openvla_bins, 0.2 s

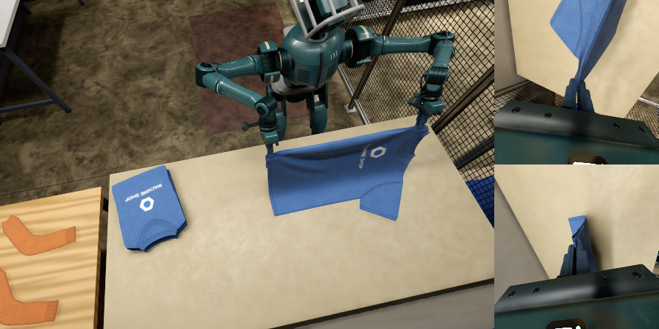R 92 -42 1052, 12 76 64, -16 -62 77, 4. L 701 -159 1078, 12 76 64, -15 -62 77, 5. Base. Camera 2015, -5 -44 -90

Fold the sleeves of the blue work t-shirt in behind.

127 122 122 125 130 129 3 129 121 123 123 128 128 0 128 128 128
